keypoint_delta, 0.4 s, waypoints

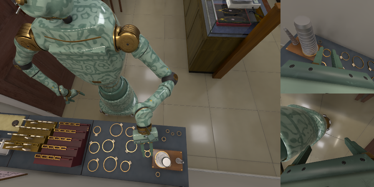R -633 1104 448, 24 97 8, -87 25 -43, 110. L 10 672 -19, 10 61 -79, -99 -1 -13, 26. Base. Camera 1650, -3 92 40, 100 4 0

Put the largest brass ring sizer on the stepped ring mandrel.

R500500500 L597469526528505504515504511 B500500500
